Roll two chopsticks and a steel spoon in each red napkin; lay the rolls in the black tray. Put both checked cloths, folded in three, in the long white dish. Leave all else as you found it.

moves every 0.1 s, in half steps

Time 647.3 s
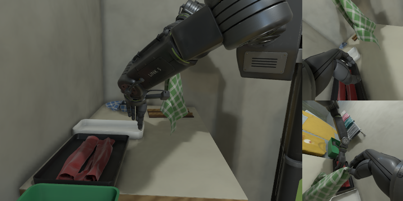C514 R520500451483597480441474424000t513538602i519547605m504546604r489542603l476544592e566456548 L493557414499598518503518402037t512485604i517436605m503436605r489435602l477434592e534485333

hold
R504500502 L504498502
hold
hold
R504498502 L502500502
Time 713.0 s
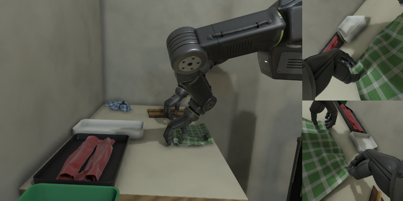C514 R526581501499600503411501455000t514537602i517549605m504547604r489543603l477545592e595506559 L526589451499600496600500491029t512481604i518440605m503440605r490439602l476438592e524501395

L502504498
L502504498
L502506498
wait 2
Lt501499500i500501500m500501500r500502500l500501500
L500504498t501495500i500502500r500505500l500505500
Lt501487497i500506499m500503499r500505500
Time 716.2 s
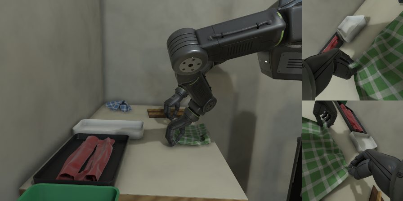C514 R526581501499600503411501455000t514537602i517549605m504547604r489543603l477545592e595506559 L526590451499600496600501491000t513463602i517451604m503452604r489453602l477451592e524502395

L500504496t502488495i500508498
hold
Lr500501500l500501500
L502504496500500500500t502487494i500509497m501503499
Ll500502500
Lr500501500
hold
L502502498
R500494498 L500498498
R500488500 L500492498
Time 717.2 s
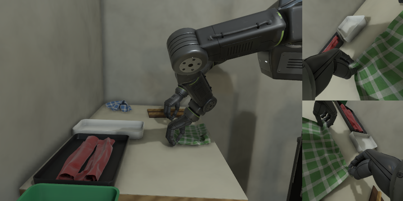C514 R526581501499600503411501455000t514537602i517549605m504547604r489543603l477545592e595506559 L526590451499600496600501491000t514463602i518451604m504453604r489455602l477453592e524502395

R500480500 L500482498
R502474500 L500474498
R502470500t500512494 L500466498500502498500
R502466500 L500460498
R498460500500500502500 L498454498500504498500e493464489
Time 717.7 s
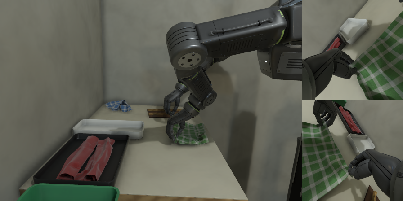C514 R526575502499600503411500455000t514537602i517549605m504547604r489543603l477545592e596503561 L526584451500600497600500490000t514462602i518451605m504453604r489455602l477453592e523498393

R498454500 L495448495500504500500e493458489
R498452500500502502500 L493446495500506500500e494454487
R498450500500504502500 L489444495500508502500
R498450500500508502500 L484444496500510502500
R496448500500510502500 L482444496502512502500
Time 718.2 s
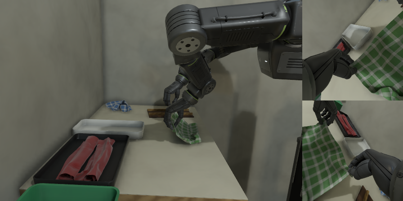C514 R525565502497600503409499458000t514537602i517549605m504547604r489543603l477545592e597499562 L523572450499600497599501485000t514462602i518451605m504453604r489455602l477453592e521489390

R496448500500510502500 L480446496502514502500
R498448500498510502500 L478446497501514504500
R498448500498510502500 L478448497500516504500e501450474
R498448498500510502500 L478448499500514504500e503454478
R498448498500510502500 L478446499500514502500e505452476
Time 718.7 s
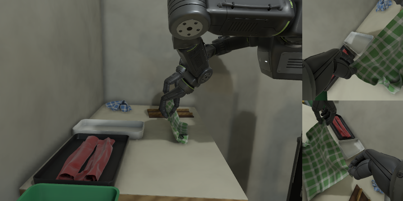C514 R524554502496600502407497465000t514537602i517549605m504547604r489543603l477545592e598495564 L518561450496600497597503475000t514462602i518451605m504453604r489455602l477453592e522480384

R498448498500510502500 L478446501502512502500e507458479
R498450498500508504500 L478446501502512502500e507458475
R498450498500508504500 L478446499502512502500e509460475
R498448498500508502500 L478446501502512502500
R498448498500510502500 L478446501500510502500
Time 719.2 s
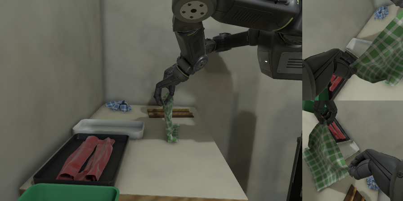C514 R523543502494600502405495471000t514537602i517549605m504547604r489543603l477545592e598491564 L513550451495600499594504466000t514462602i518451605m504453604r489455602l477453592e523470378

R500448496500510502500 L478448501500510502500
R499448496500510502500e492478499 L476446501502510502500
R499448496500508502500e492476499 L476448501502510502500
R499448494500508502500e492478499 L475448503501512504500
R499448494500510502500e492478499 L475448503501510504500
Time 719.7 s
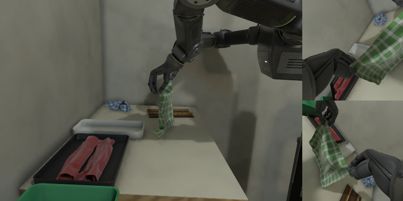C514 R523532501493600502403494477000t514537602i517549605m504547604r489543603l477545592e597487564 L507539451493600499591506459000t514462602i518451605m504453604r489455602l477453592e526464374

R499450494500510502500e488476497 L475448503502510502500
R499450494500510502500e490478497 L475450503502510502500e514468488
R501454494500508502500l500499500 L476452501502510502500e514472488
R501456494500508502500 L478454501502508502500
R501462494500506502500 L482462502500506502500
